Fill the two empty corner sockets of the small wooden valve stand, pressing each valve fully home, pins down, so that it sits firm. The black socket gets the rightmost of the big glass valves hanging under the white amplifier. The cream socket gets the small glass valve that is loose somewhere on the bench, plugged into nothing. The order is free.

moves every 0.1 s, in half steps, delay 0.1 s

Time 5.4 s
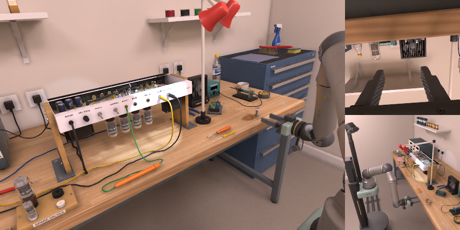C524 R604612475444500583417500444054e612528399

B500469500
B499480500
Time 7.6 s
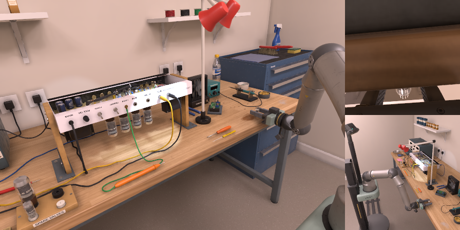C524 R599617504443500582418500443030e616538414

R500500500500500500479
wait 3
R500498500
R501484497
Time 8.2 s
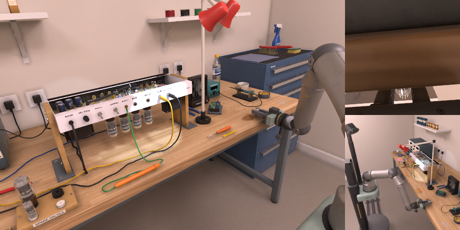C524 R599617504443500582418500443020e616538414

R503470495
R505464494
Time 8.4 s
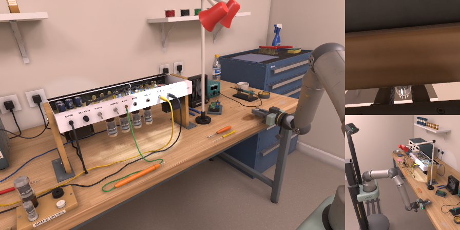C524 R599615504443500582418500443020e616537414

R505466496
R503480497
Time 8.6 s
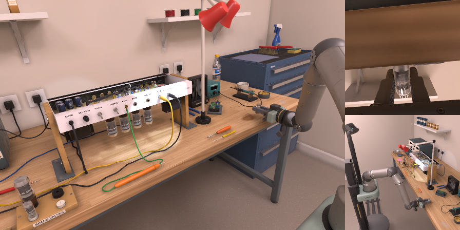C524 R600612503443500582418500443020e616533413

hold
R500500500
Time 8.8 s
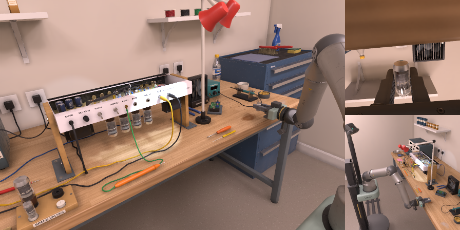C524 R600609503443500582418500443020e615531412

hold
R497500499
R488500487497500503500
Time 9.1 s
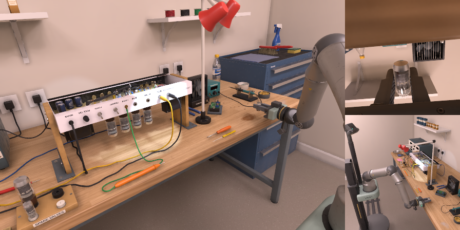C524 R600609503443500582418500443020e616531412

R474496470492500509500
R452494446486500517500
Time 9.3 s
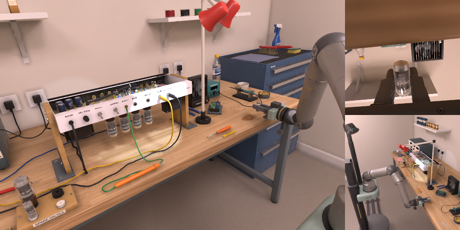C524 R598609501443500582418497443020e615530411

R433492426482498524500
R422492417482498529500
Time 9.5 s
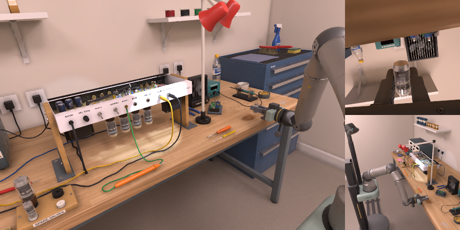C524 R592608494443501582418488444020e614526410

R415492415479500534500
R409494417474500539500
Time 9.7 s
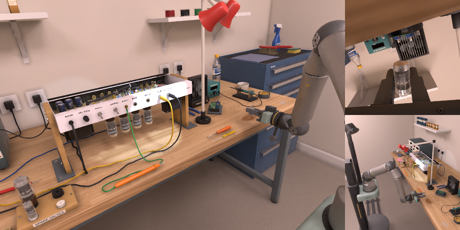C524 R583607485443500582420474445020e612522408

R407496422469498543500
R404498427467498548500e490490495
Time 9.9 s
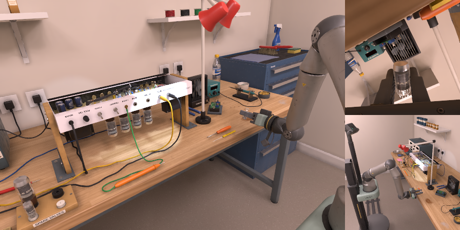C524 R576606478444500583424461448020e609519406

R400498428465500550500e491496499
R400498428465500550500e487504504
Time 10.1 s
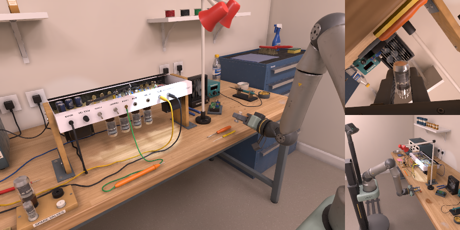C524 R562606468443500582436437456020e608517406

R400498428465498550500e482510510
R402500428465498550500e481518514
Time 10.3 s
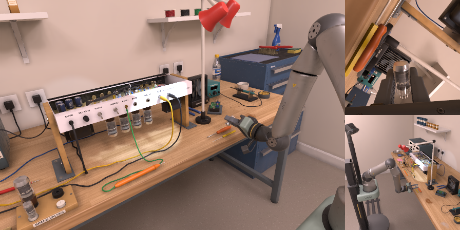C524 R551606460444500583450420466020e606518406

R403500430465500550500e479528519
R401498430465500550500e475536522
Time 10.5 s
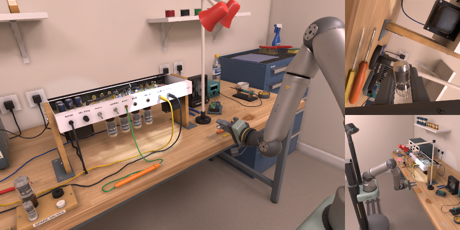C524 R540606452443500582467408477020e604520407

R400498428467498548500e473546527
R402502428467498548500e502582541
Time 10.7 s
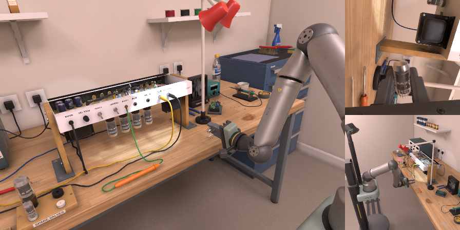C524 R529606444443500582485402490020e602523410

R405502431467500548500e539638553
R408498432467500550500e536672549
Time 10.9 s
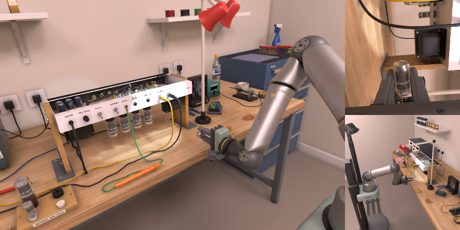C524 R518606436443501582504400503020e601532414

R405494431467498550500e500672534
R403496430465498550500e455652518
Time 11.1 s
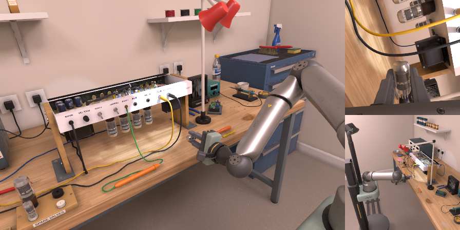C524 R508606428443501582523404516020e605550420

R401498430465500550500e422630505
R400500428467500550500e401612493
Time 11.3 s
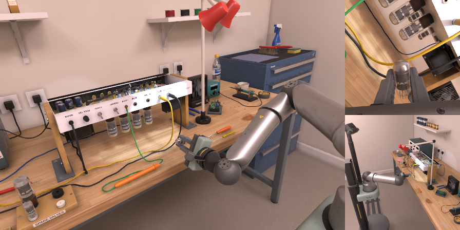C524 R497605421443501582540413529020e601567422

R402500428467500550500e395602480
R402498428465500550500e396594469
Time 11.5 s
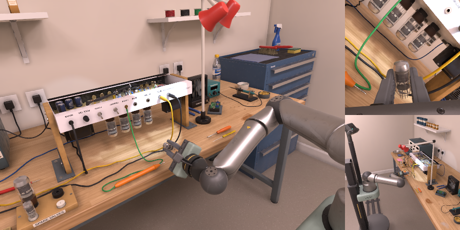C524 R486605413443500582556427539020e590580421

R402500428465498550500e394586455
R404500425467498548500e396574448
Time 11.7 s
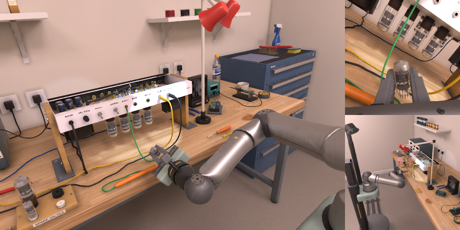C524 R475605405444501583569445548020e578591418

R407498422470500545500e398564442
R414496418474500537500e398550433
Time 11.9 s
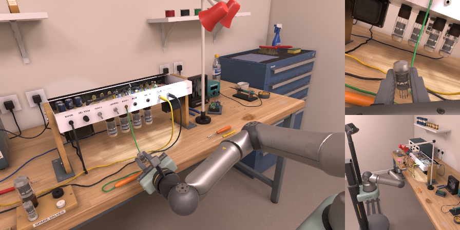C524 R465605397443501582577465553020e566599412

R418496412480500531500e401536430
R424496410483500526500e407524428
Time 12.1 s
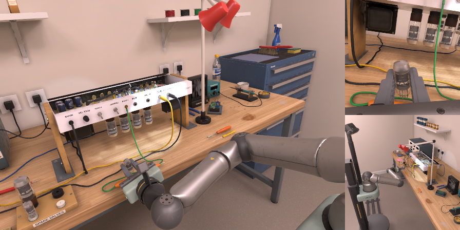C524 R455604388443501582581481556020e555605405

R430496415486498521500e417516429
R448496434490498516500
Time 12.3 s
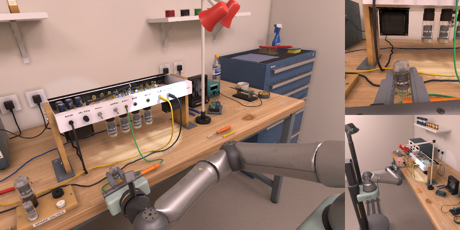C524 R447604378444501583582492556020e544608397

R466496458493500511500
R483498480
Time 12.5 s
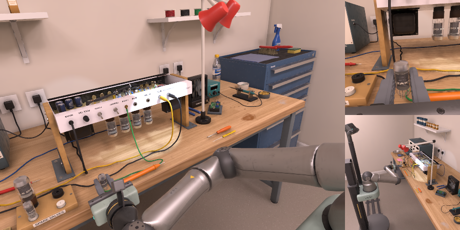C524 R442604371443500582582498557020e537609390

R496500493501498502500
R500500500
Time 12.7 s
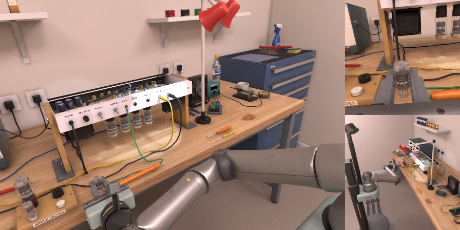C524 R440604370443500582582500557020e534609388

hold
hold
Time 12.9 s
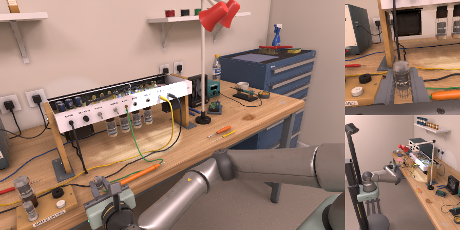C524 R440603370443500582582500557020e535609388

hold
R482502502
R460504500
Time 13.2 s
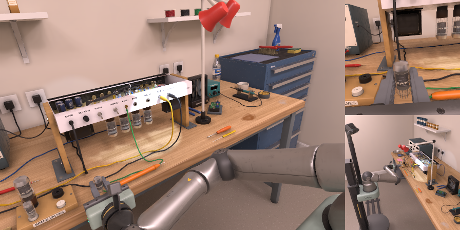C524 R440603370443500582582500557020e535609388

R438508496
R424508496
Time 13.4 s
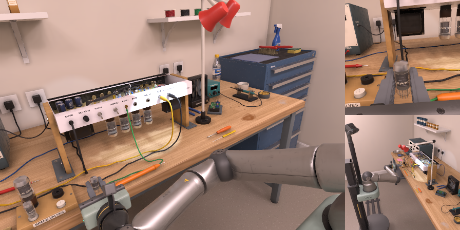C524 R436604370443500582582500557020e532608386

R415508497
R417508494
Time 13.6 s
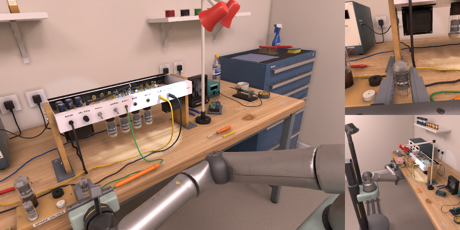C524 R428605370443500582582500557020e528607382

R427512495
R444514494
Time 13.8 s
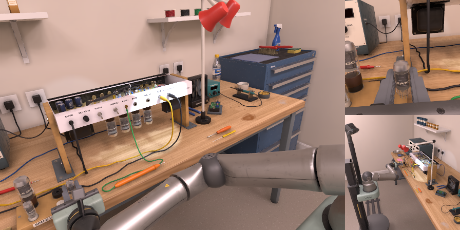C524 R418606369443500582582500557020e523605376

R466514498
R483514499
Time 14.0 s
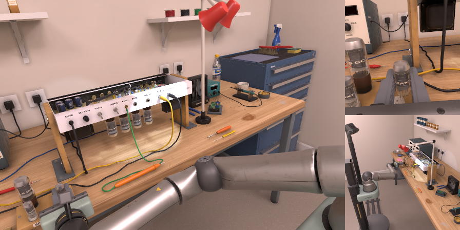C524 R412608369443500582582500557020e520604372

R496512499
R499510498
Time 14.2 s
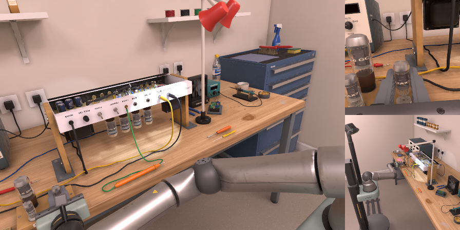C524 R410609369443500582582500557020e519604370

R500506500
R498506501
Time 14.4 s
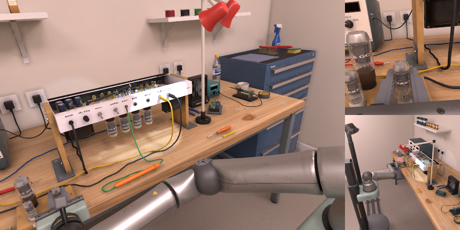C524 R410610369443500582582500557020e519605370

R497506503
hold
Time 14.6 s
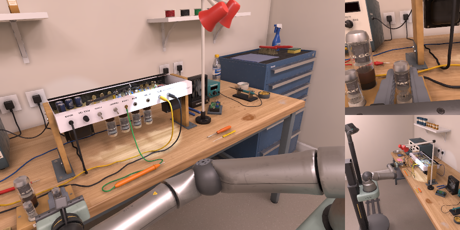C524 R410610369443500582582500557020e519605370

R496506501
R496506499
R497506497
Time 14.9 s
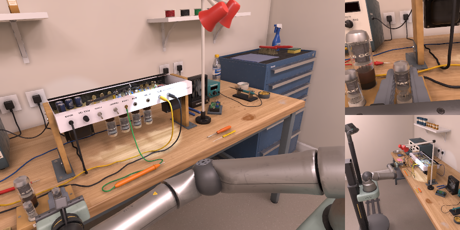C524 R410610369443500582582500557020e519605370

R499506496
R501506497
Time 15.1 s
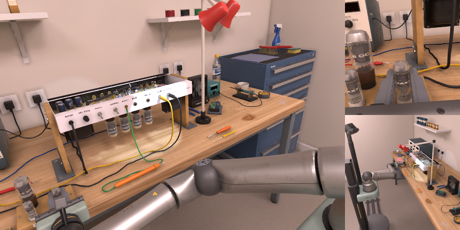C524 R410610369443499582582500557020e519605370

R502506499
R503504501
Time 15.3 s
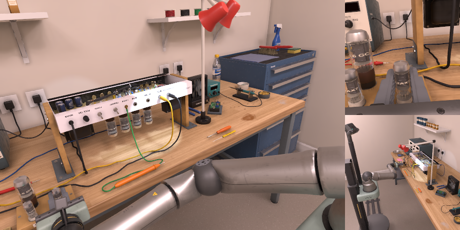C524 R410611369443499582582500557020e519605370

R501504504
R499504504
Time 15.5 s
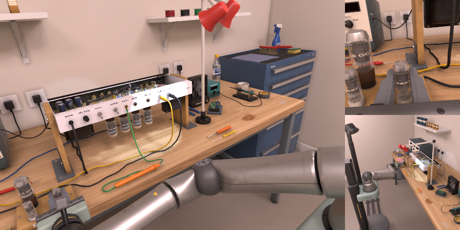C524 R410611369443499582582500557020e519605370

R497506503
R496508501
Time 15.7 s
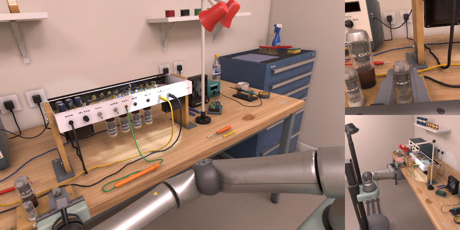C524 R410611369443500582582500557020e519605370

R498512501
R498516501
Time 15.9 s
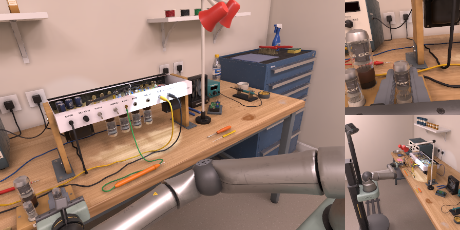C524 R410611369443499582582500557020e519605370

R498520501
hold
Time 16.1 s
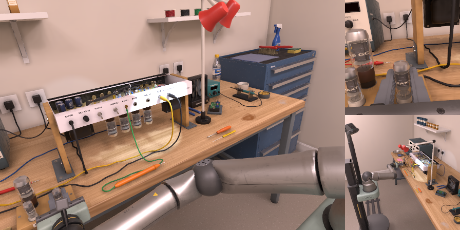C524 R410611369443499582582500557020e519605370

hold
R498520501497500497500
R498524501
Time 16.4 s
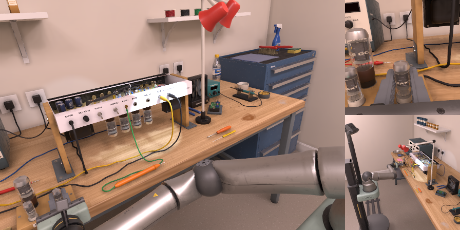C524 R410611369443498582582500557020e519605370

R498528501
R498526501
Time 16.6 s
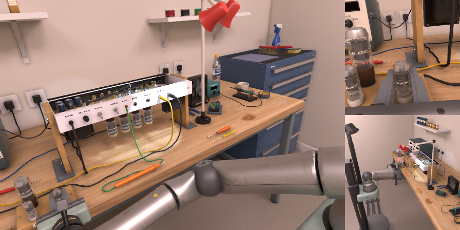C524 R410612369443499582582500557020e519606369

hold
hold
